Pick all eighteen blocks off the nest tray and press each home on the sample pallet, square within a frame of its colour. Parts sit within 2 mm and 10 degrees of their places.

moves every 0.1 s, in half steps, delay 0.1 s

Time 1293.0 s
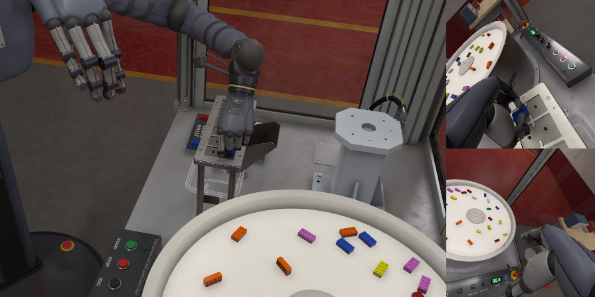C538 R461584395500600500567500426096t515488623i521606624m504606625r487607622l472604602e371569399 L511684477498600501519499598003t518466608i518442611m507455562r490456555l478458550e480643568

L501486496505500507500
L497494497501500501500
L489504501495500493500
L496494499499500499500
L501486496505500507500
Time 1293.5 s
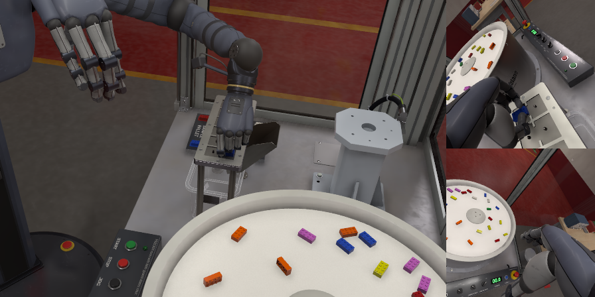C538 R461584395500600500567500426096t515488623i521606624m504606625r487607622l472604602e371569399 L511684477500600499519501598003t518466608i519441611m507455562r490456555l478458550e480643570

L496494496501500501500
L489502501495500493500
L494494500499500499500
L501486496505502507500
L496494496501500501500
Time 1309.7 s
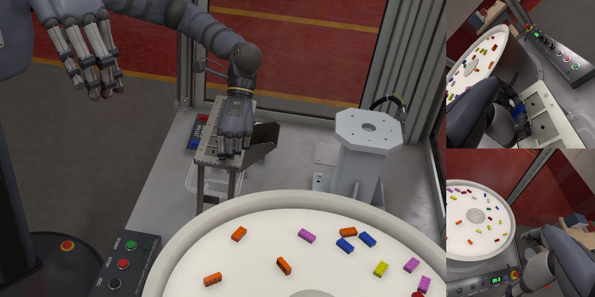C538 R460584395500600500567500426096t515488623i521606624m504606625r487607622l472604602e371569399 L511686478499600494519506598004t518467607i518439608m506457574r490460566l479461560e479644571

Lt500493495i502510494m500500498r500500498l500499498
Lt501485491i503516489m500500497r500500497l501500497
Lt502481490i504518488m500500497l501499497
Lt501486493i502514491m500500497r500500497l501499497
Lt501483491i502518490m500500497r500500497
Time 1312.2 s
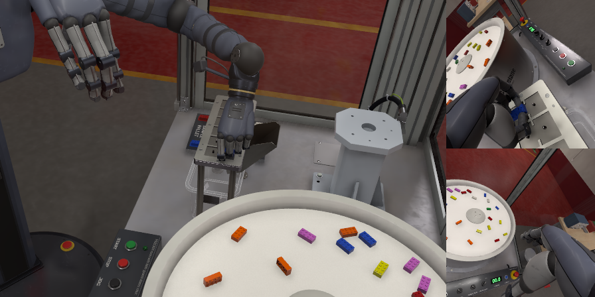C538 R461584395500600500567500426096t515488623i521606624m504606625r487607622l472604602e371569399 L511686477500600503519497598004t519467607i519441608m506455562r490457556l478458551e481644567

L506490500500500508500
L501492499502500504500
L494496500498500490500
L497494500497500495500
L506490500500498508500
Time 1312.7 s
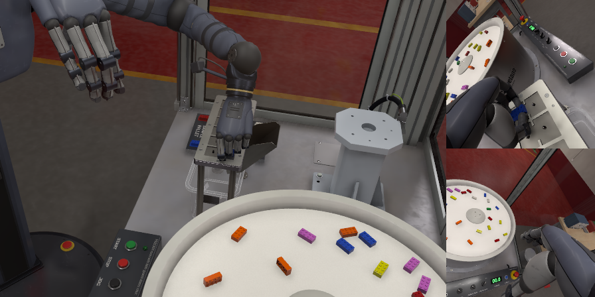C538 R461584395500600500567500426096t515488623i521606624m504606625r487607622l472604602e371569399 L511686477503600502519497598004t519467607i518441609m506455562r490457556l478458551e480643568

L501492499502498504500
L494494500498500490500
L497492500500500494500
L506488500500500508500
L501490499500500506500
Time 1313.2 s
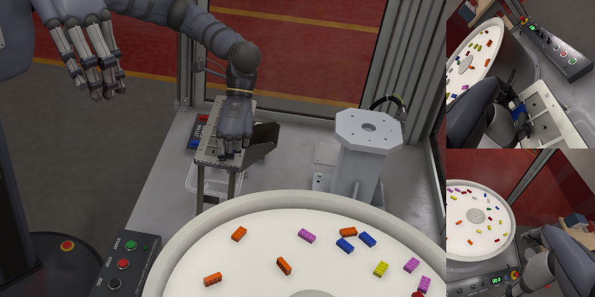C538 R461584395500600500567500426096t515488623i521606624m504606625r487607622l472604602e371569399 L512686477501600503519497598004t519467607i518441609m506455562r490457556l478458551e480643568

L493494502498500490500
L496494502500498494500
L504490498502500507500
L500492500502500504500
L492494500498500490500
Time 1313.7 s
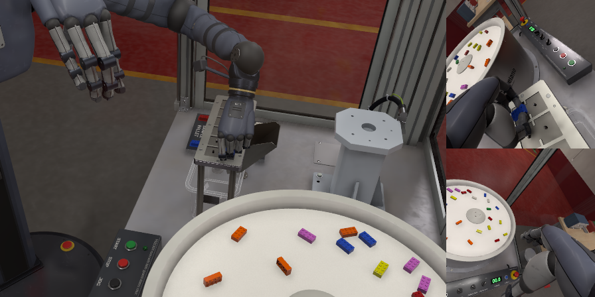C538 R461584395500600500567500426096t515488623i521606624m504606625r487607622l472604602e371569399 L512685477499600503519497598004t520467607i518441608m506455562r490457556l478458551e481643567

L493502502498500496500t499480487i504519487
L507496501500500508500t498484490i503516490r500500499l500500499
L506498500500500506500t498489493i502512493m500499499
L492504500500500492500t498491494i501510494m500500499
L493502502501500496500t500491495
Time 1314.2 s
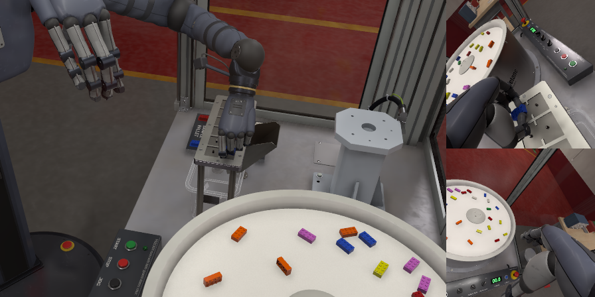C538 R461584395500600500567500426096t515488623i521606624m504606625r487607622l472604602e371569399 L512684477500600502519498598004t518467606i518441609m506454562r490457555l478458550e481643567

L506494500502500510500m500500501
L504496498500500506500
L493504499498500490500
L494502500500500494500
L506494500500500508500
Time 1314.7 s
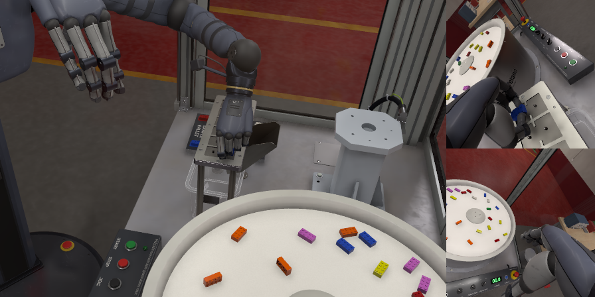C538 R461584394500600500567500426096t515488623i521606624m504606625r487607622l472604602e371569399 L511685477503600503519497598004t518467606i518441609m506454563r490457555l478458550e481643568

L503496500500500506500
L493504502500500492500
L496502502500500494500
L507494498500500508500
L504496498500500506500
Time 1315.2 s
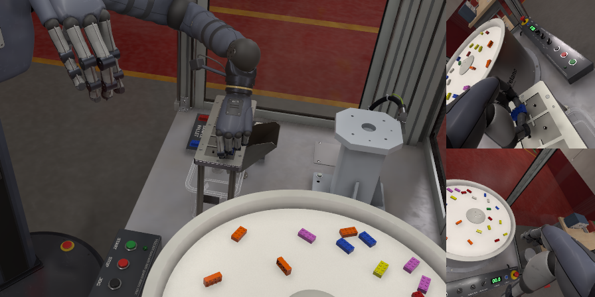C538 R461584395500600500567500426096t515488623i521606624m504606625r487607622l472604602e371569399 L511684478501600503519497598004t518467606i518441609m506454563r490457555l478458550e481642569

L492502500500500492500
L494502500500500494500
L506494500500500508500
L504496498500500506500
L494502500500500492500
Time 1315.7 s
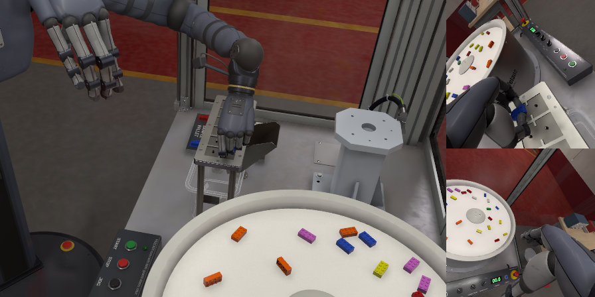C538 R460584395500600500567500426096t515488623i521606624m504606625r487607622l472604602e371569399 L512683477499600503519498598004t518467606i518441609m506454563r490457555l478458550e481643567

L496502502500500494500
L506494500500500508500
L503496500500500506500
L492504500500500492500
L492504500
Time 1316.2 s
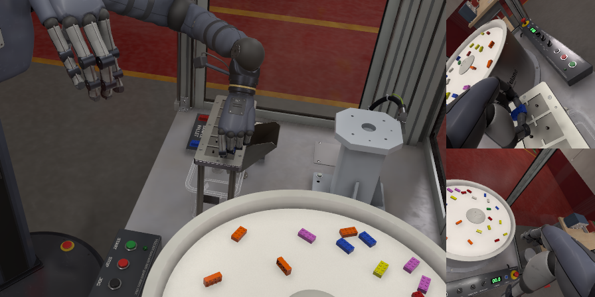C538 R461584395500600500567500426096t515488623i521606624m504606625r487607622l472604602e371569399 L512684477500600503519497598004t518467606i518441609m506454563r490457555l478458550e481643567

L500496500500500500500
L504494498500500506500
hold
hold
hold
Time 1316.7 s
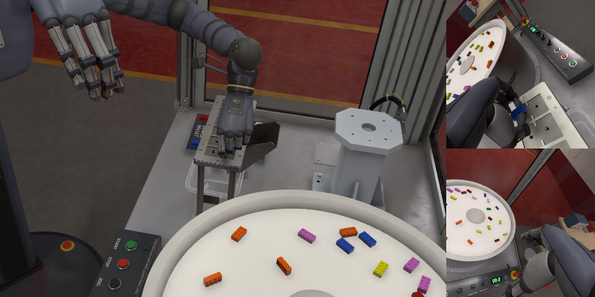C538 R461584395500600500567500426096t515488623i521606624m504606625r487607622l472604602e371569399 L511683477501600503519497598004t518467606i518441609m506454563r490457555l478458550e481642568

L499498501
hold
hold
hold
L500492500t500492496i502510494m500501500r500500501l500500501
L500482500t500494497i502508495
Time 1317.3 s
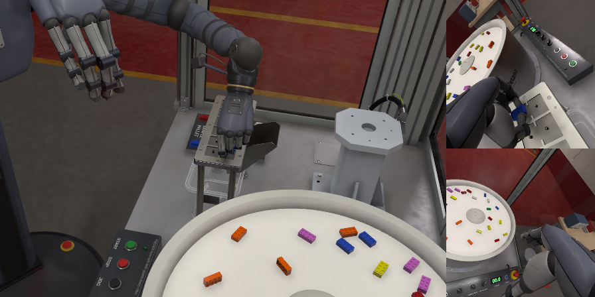C538 R461584395500600500567500426096t515488623i521606624m504606625r487607622l472604602e371569399 L511683477501600503519497598004t518467606i518441608m506454563r490457555l478458550e481642568

L500472500t500495497i502507495
L500472500i501506496l501500500
L500482500t500496498
Li501505497
Lt500497498
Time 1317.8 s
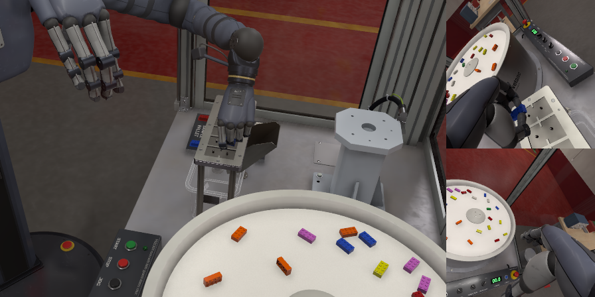C538 R461584395500600500567500426096t515488623i521606624m504606625r487607622l472604602e371569399 L512678477501600503519497598004t518467606i518440608m506455563r490457556l478458551e482641568

hold
Lt500497499i500505498
Lm500500501e494520492
L499500499l500501501e485546481
L499500499e480560471
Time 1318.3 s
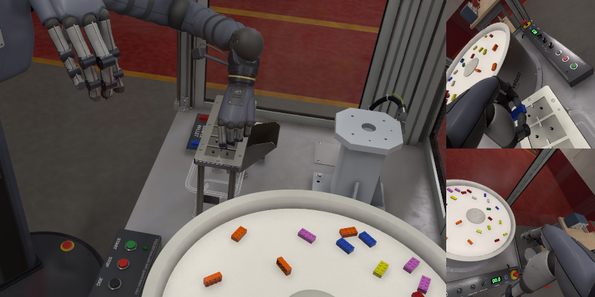C538 R461584395500600500567500426096t515488623i521606624m504606625r487607622l472604602e371569399 L511678477501600503519497598004t518467606i518440608m506455563r490457556l478458551e481642567

Lr500500501e478562464
Le476562457
Lt500496498i501506497e473560452
Lt500495497r500500499l501499499e473556446
Lt500494497i501507496m500500499e474552442
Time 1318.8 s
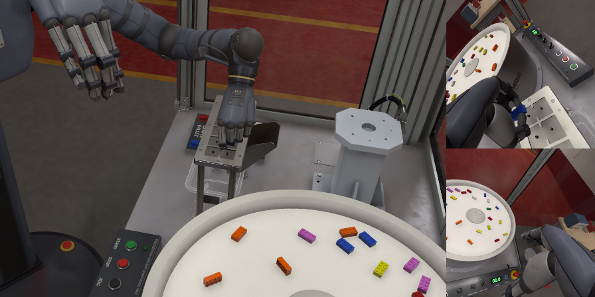C538 R461584395500600500567500426096t515488623i521606624m504606625r487607622l472604602e371569399 L512678477501600502518498598004t518467606i518441608m506455564r490457557l478459552e475658557

Lt501493497i502508496e476544443
Lt501492496i502509495
Li502508496e495508485
Lt500495498i501506497
L499500501t500497499i500504498
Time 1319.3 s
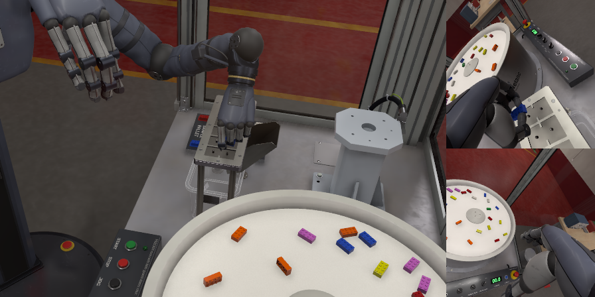C538 R461584395500600500567500426096t515488623i521606624m504606625r487607622l472604602e371569399 L512678477501600503518497598004t518467606i519441608m506455563r490457556l478458551e470667547

Lm500500501l500500501
L499498504500498500500r500500501l500501501
L501494517500492500500
L502492540501482499500e492498539
L505486572503476500500e488486576
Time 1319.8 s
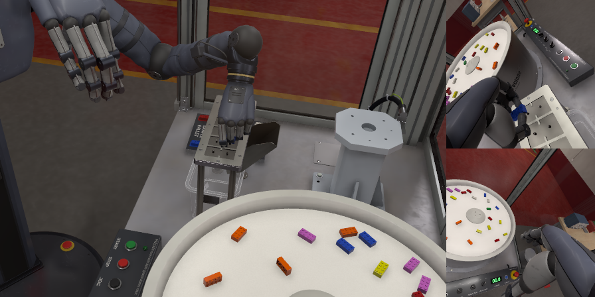C538 R461584394500600500567500426096t515488623i521606624m504606625r487607622l472604602e371569399 L512677480501600503514497599004t518467607i518441608m506455564r490457557l478459552e470667548

L505482596503472500500e481486587
L504482606504472498500t500497498m500500501
L501488606504474498500t500496498i501505498
L501490606503474500500t500495497i501506497m500500499r499500499e459490576
L499494606503474500500t500494497i501507496l500499499e454488575
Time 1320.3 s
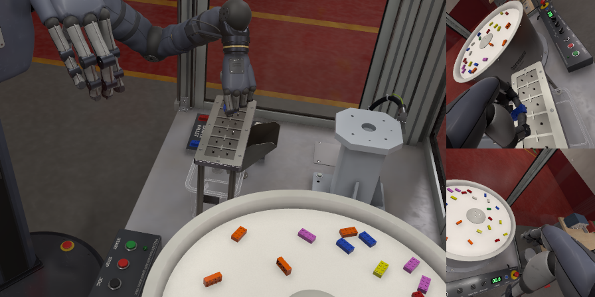C538 R461584395500600500567500426096t515488623i521606624m504606625r487607622l472604602e371569399 L513673506501600506489495599004t518467606i518441608m506455564r490457557l478459552e463666568

L497498608504472498500t500493497
L494504608504472498500i502508495
L493510607504472498500t501492496
L490518604504470498500
L487528601505470497500
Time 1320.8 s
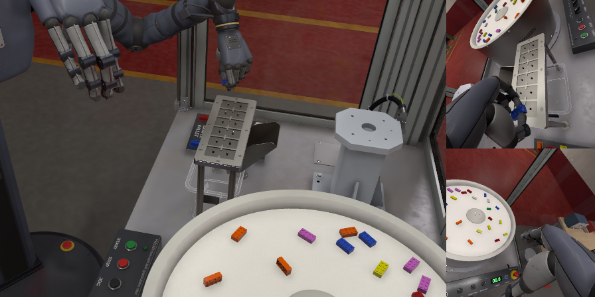C538 R461584395500600500567500426096t515488623i521606624m504606625r487607622l472604602e371569399 L512674534501600508464493593004t518467606i519441608m506455563r489457556l478458551e449666582

L483536600504470496500
L481546596503468494500
L476558589503466494500
L474568579503468494500
L473576569501470493500
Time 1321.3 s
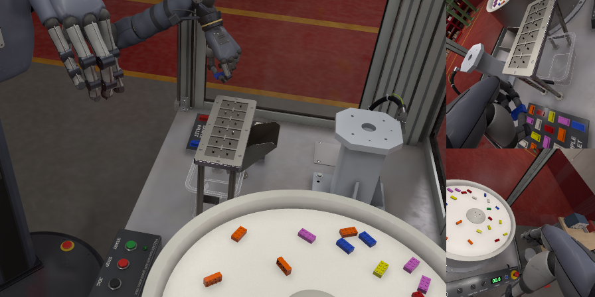C538 R461584395500600500567500426096t515488623i521606624m504606625r487607622l472604602e371569399 L507686560503599510438494578004t519467606i519441608m506455563r489457556l478458551e428673585

L472584558501470493500
L471592550500470492500i501508496e421530453
L472596540500472492500e428530443
L473598533500474492500t500492496e437526441
L474600523498474493500
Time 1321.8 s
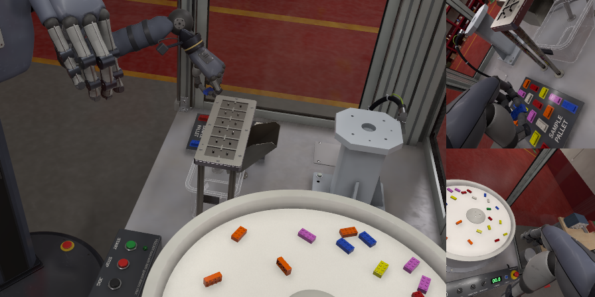C538 R461584395500600500567500426096t515488623i521606624m504606625r487607622l472604602e371569399 L500709574507599511419499559004t519467606i519441608m506455563r489457556l478458551e406680575

L477600517498474493500
L484588509498476493500
L489572503500480494500
L494554500500488497500
L497538500t500494497i501507497
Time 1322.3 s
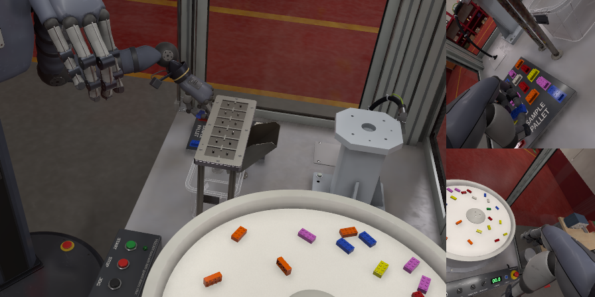C538 R461584395500600500567500426096t515488623i521606624m504606625r487607622l472604602e371569399 L496732577510599511409505541004t518467606i519441608m506455563r489457556l478458551e396685562

L500518500t500497498i500504498
hold
Lm500500501l501501501
L500500500r500500501
L500506500501500499500
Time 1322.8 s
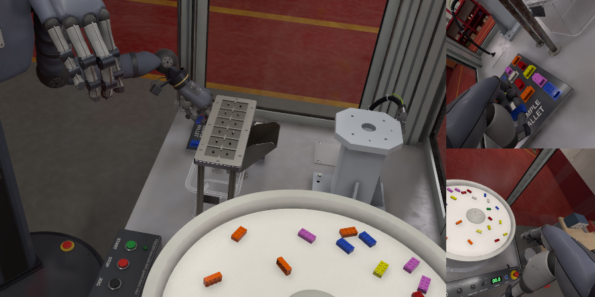C538 R461584395500600500567500426096t515488623i521606624m504606625r487607622l472604602e371569399 L496736577510599511409505540004t518467606i518440608m506455563r489457556l478459551e395685560

L503520500504500498500e504504487
L503534500507502498500e506506484
L501536501
L500532500
L500522500
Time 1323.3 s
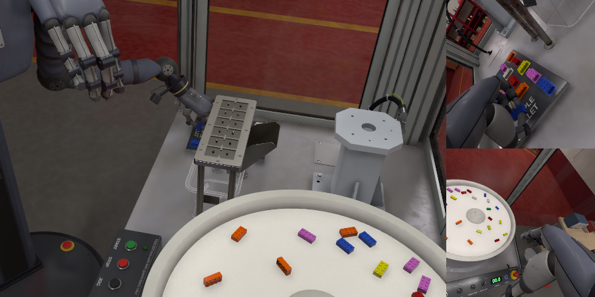C538 R461584395500600500567500426096t515488623i521606624m504606625r487607622l472604602e371569399 L496743577511598514409505541004t518467606i518440608m506455564r490457557l478459552e396686558

L500514500
L500510500
L500506500
hold
hold
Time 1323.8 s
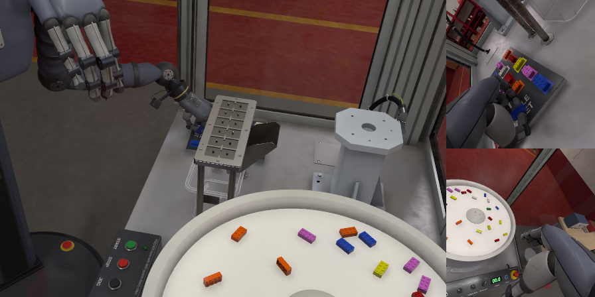C538 R461584395500600500567500426096t515488623i521606624m504606625r487607622l472604602e371569399 L497746577511598514409505541004t519467606i518440608m506455564r490457557l478459552e397686558

Lt500498499i501503499
Lt500499500i500501500
L500498500t500501500i500499500
L499496499t500503501i499497500
L500496500t500504500i500496500
L500494500t499506500i499494500m500500501r500500501l500500501
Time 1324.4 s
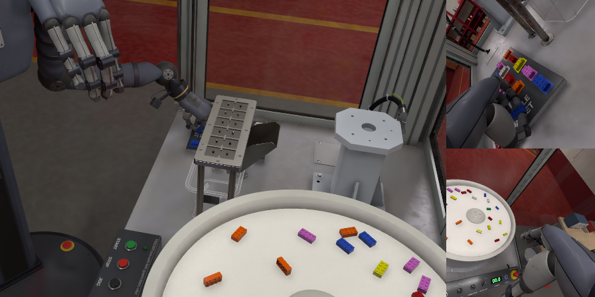C538 R461584395500600500567500426096t515488623i521606624m504606625r487607622l472604602e371569399 L496745577511598514409505541006t518468607i518439608m506455564r490457557l478459552e397686558

L500488500t499503500m500501505r500500502l500501504
L499482501499500501500m500500506r501503504l500501503
L500480503492500506500m500500506r500501503
L502480504485500511500m500500505l501501503
L502480504482498514500m500501504r500500502
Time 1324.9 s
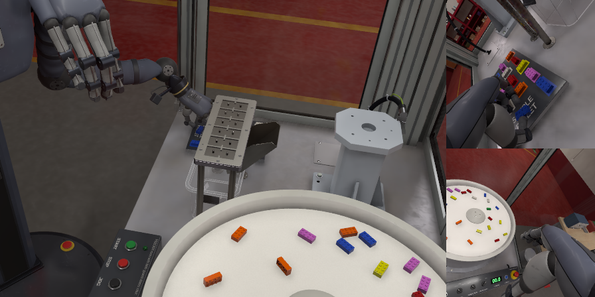C538 R461584395500600500567500426096t515488623i521606624m504606625r487607622l472604602e371569399 L496742577509599512409504541014t518473607i517433608m506456570r490459561l478460555e397686559

L502480504482500514500l501501503
L500488503489500509500r500500502
Lr500500502l500500502
L499500499r500500502
Lr500500502
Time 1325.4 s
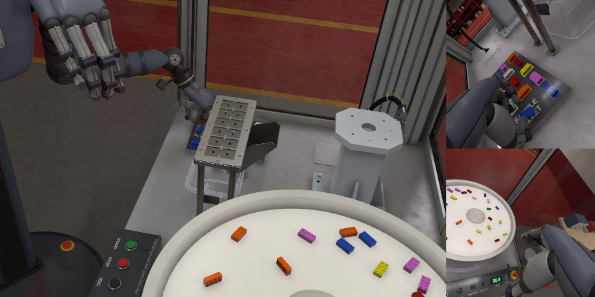C538 R461584395500600500567500426096t515488623i521606624m504606625r487607622l472604602e371569399 L496739578500600500409500540013t517473607i517433608m506457574r490459564l479461559e401685564

L500500500499500499500
L500510500r500501501
L500518500497500497500
L500522497
L499522499
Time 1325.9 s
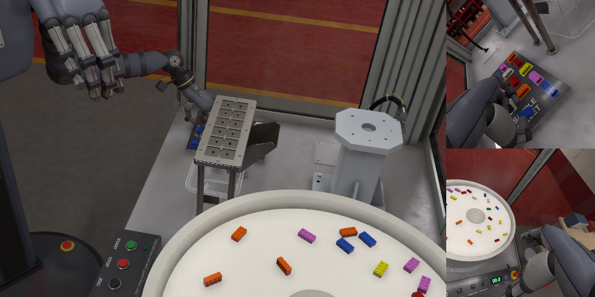C538 R461584395500600500567500426096t515488623i521606624m504606625r487607622l472604602e371569399 L496740578502600499409502540013t517473607i517433608m506457574r490460566l478461560e401685564

L500518500
L500516500
hold
L500504500
hold
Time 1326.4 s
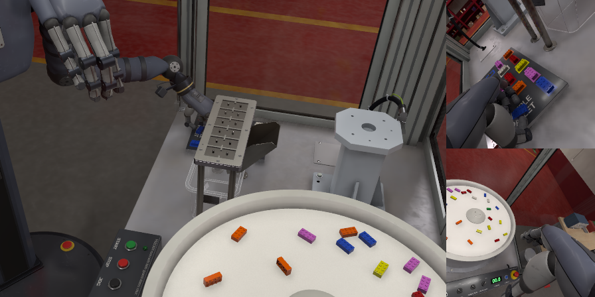C538 R461584395500600500567500426096t515488623i521606624m504606625r487607622l472604602e371569399 L496745577502600499409502540013t517473607i517433608m506457574r490460566l478461560e402685563

hold
Lt500496500i501505500
Lt500495500
Li501506500
Li500506500
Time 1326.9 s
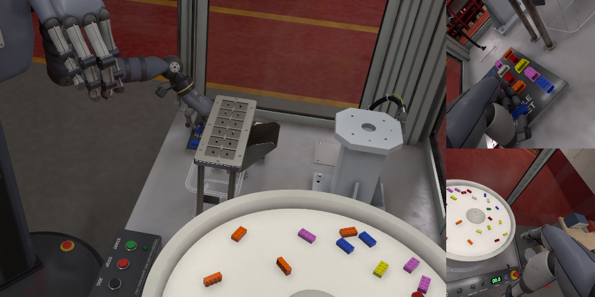C538 R461584395500600500567500426096t515488623i521606624m504606625r487607622l472604602e371569399 L496745577502600499409502540007t518469607i518437608m506457574r490460566l478461560e402685563

Li500506500
Lt500501499i500501499
Lt500499498i500503497r500500499l501500499
Lt500495497i501505496m500500497r500500497l501500497
Lt501493496i501507496
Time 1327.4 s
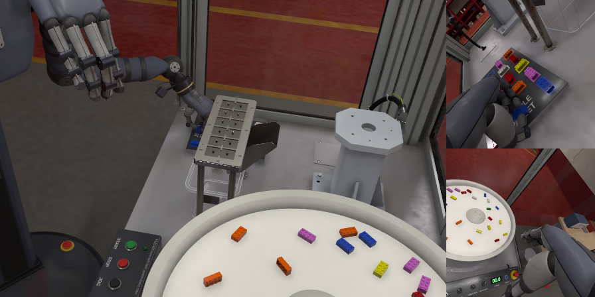C538 R461584395500600500567500426096t515488623i521606624m504606625r487607622l472604602e371569399 L496745577502600499409502540005t517469606i518441607m506457574r490460565l479461559e402685563

Lt501494497m500500497r500500497l501500497
Lt501493497i502509496m500500497r500500497l501500497
Lt500493497m500500497r500500497
Lm500500497r500500497l500500498
Lm500500497r500499497l500500498
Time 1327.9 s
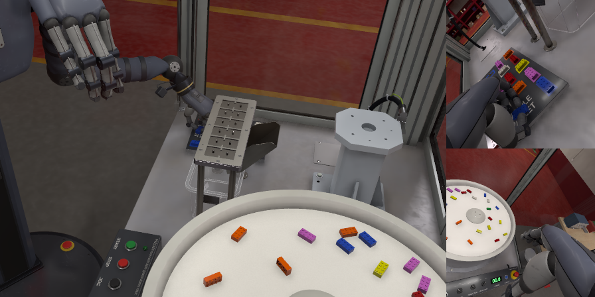C538 R461584395500600500567500426096t515488623i521606624m504606625r487607622l472604602e371569399 L496745578502600499409502540003t518467606i519441608m506457568r490460560l479461555e402685563

hold
Lm500500497r500499498l500499498
L500500500
L500494500e504502496
L500486500m500499499r499499499l500499499
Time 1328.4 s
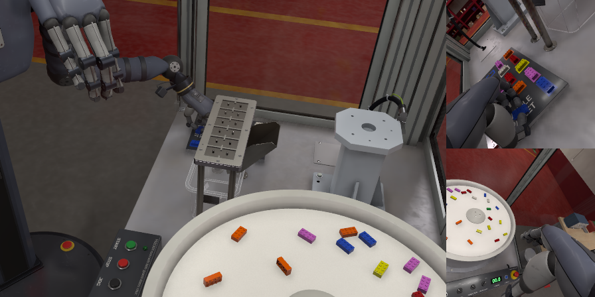C538 R461584395500600500567500426096t515488623i521606624m504606625r487607622l472604602e371569399 L496745578502600499409502540003t518467606i519441608m506456564r491459557l479460552e402685563

L500476500
L499468501
L500464500m500499499r500498499l500499500
L500464500
L500478500
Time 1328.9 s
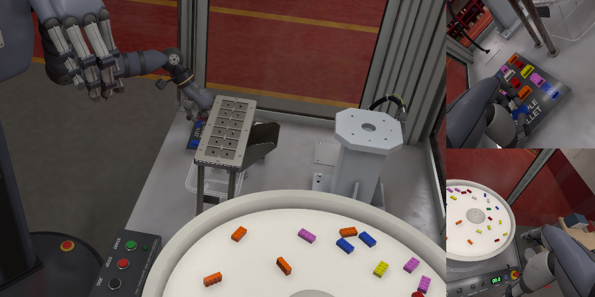C538 R461584395500600500567500426096t515488623i521606624m504606625r487607622l472604602e371569399 L496737577502600499409502540004t518467607i519441608m506455563r490457556l478459551e401685564

hold
L500500500
hold
L503498500499500501500
L517492499497496503500
L535484500496492502500
L559478500493488502500
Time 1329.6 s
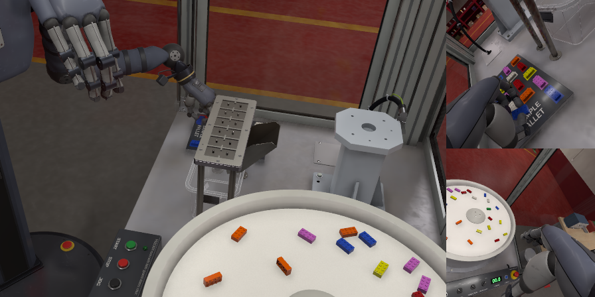C538 R460584395500600500567500426096t515488623i521606624m504606625r487607622l472604602e371569399 L497735577501600498408502539004t518467607i519441608m506455562r490457556l478458551e402685565

L579474499493488502500
L588472498495488503500
L591476498495488503500e586496500
L591480498496488502500e588492495
L589482497496488502500e586486497
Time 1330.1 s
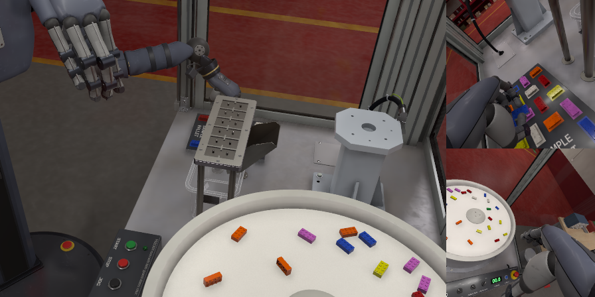C538 R461584395500600500567500426096t515488623i521606624m504606625r487607622l472604602e371569399 L518729577499600492404501529004t518467607i519441608m506455562r490457556l478458551e421685566

L591488498495488503500e588480498
L588498498495488503500
L571516499495488503500
L548532500496488502500
L523540499
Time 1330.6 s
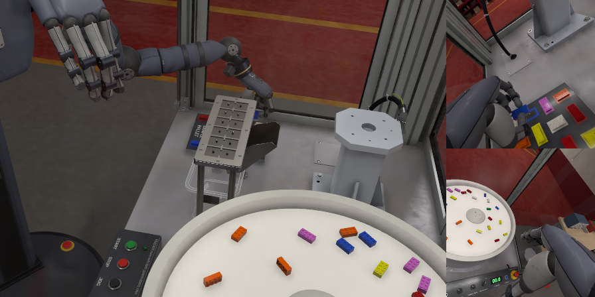C538 R461584395500600500567500426096t515488623i521606624m504606625r487607622l472604602e371569399 L540728576497599486402499518004t518467607i519441608m506455562r490457556l478458551e444679565

L505536497
L499522499
hold
hold
hold
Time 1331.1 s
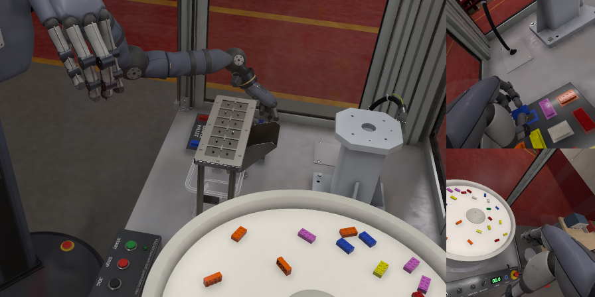C538 R461584395500600500567500426096t515488623i521606624m504606625r487607622l472604602e371569399 L543735576497599485401499516004t518467607i519441608m506455562r490457556l478458551e447678564

L500516503494498500500
L500532503490496502500
L500536503492498500500
L500530503497500500500
L499522501
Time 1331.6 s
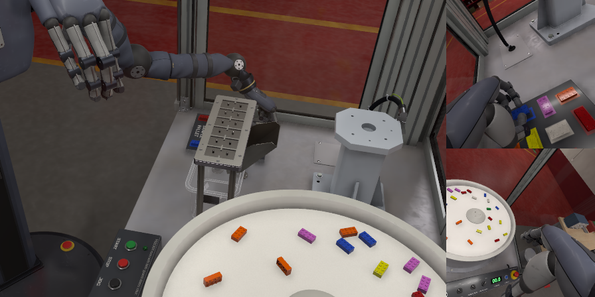C538 R461584395500600500567500426096t515488623i521606624m504606625r487607622l472604602e371569399 L543741576497598480401500514004t518467607i519441608m506455562r490457556l478458551e449677563

L500514500
L500510500
L500508500
L500510500
L500512500
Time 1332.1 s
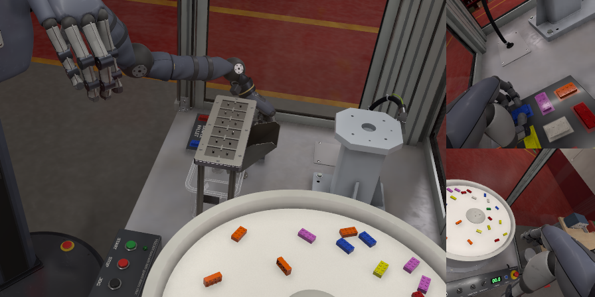C538 R460584395500600500567500426096t515488623i521606624m504606625r487607622l472604602e371569399 L543744576497598480401500514004t518467607i519441608m506455562r490457556l478458551e451676563

L500512500
L500512500
hold
hold
hold
L500506500t500495497i500507497
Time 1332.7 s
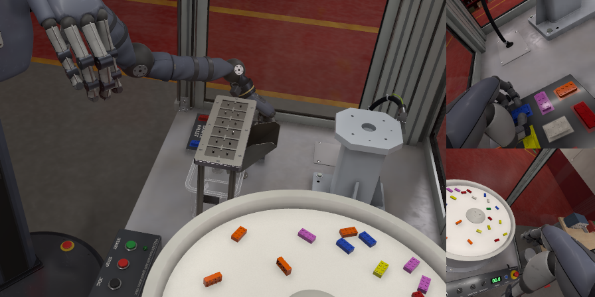C538 R460584395500600500567500426096t515488623i521606624m504606625r487607622l472604602e371569399 L543745576497598481401499514004t518467606i519441608m506455562r490457556l478458551e452676563

Lt500498499i500502499
L500504500t500501500i500499500
L500502500t500502500i501498500
L500500500t500504501i500496500
L500498500t500505501i500496500
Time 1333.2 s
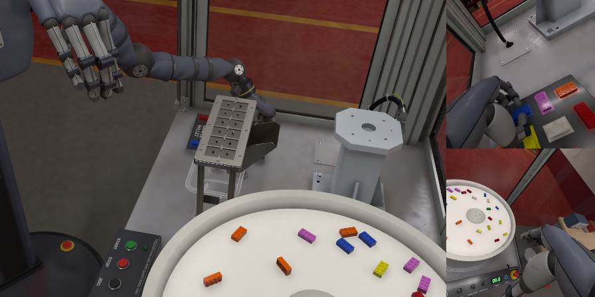C538 R460584395500600500567500426096t515488623i521606624m504606625r487607622l472604602e371569399 L543745576497598481401499514006t519468606i519440608m506455562r490457556l478458551e451676563

L497492500t500504500
L497484500t500503500
L497482503507500498500t500500499i500498500m500501503r500501502l500501501
L499486504512500495500t499499500i499498500m500501506r500503503l500500503
L499494501510500495500i499499500r500501505l500501503
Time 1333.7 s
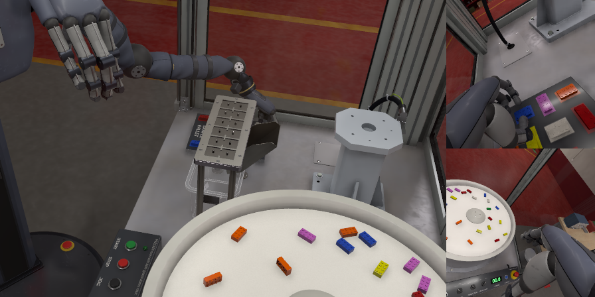C538 R461584395500600500567500426096t515488623i521606624m504606625r487607622l472604602e371569399 L543742576497598483401499514012t519473606i519436608m506455563r490457556l478459551e449677563

L499498501504500498500t499499500m500500506r500501503l501502506
L500498500m500500505r500500502
Lm500501505r500500502l500500503
Lt500496500i500505500r500501505l500500502
Lt500495500
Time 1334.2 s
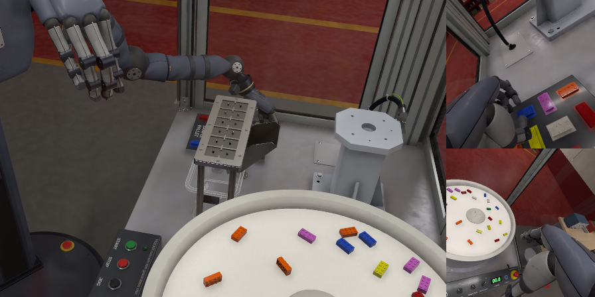C538 R461584395500600500567500426096t515488623i521606624m504606625r487607622l472604602e371569399 L543741577499599487401501514011t518471606i518435608m506456573r490459562l478461558e447678563

Li500505500
L500502500i501505500
L500504500t500499500i501505500
L500504500t500498500
L500504500t500497500
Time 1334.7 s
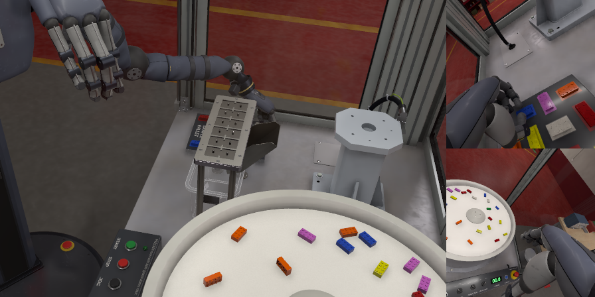C538 R461584395500600500567500426096t515488623i521606624m504606625r487607622l472604602e371569399 L543742577499599487401500514001t518466606i519443608m506457574r490460566l478461559e448678563

L500506500t500497500
L500508500t500500499i500502499
L500510500t501495497i501507496m500500498r500499498l501500499
L499510499t500500499i500501499m500499500r500499500l501500500
L499508499t500499501i500497501r500500501
